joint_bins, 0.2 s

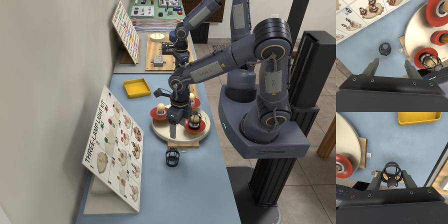R joints -37 18 -55 120 -7 44 -28, 357 -295 149, 0 0 -100, 30 -96 1, 57. L joints -5 21 5 112 -27 54 -6, 406 186 164, -1 -1 -100, -53 -85 1, 74. Torso joints 523. Base. Camera 504 967 854, -6 -79 -61, -100 5 2

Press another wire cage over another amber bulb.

89 120 125 137 118 137 167 103 141 141 126 126 121 112 113 171 128 128 128 128
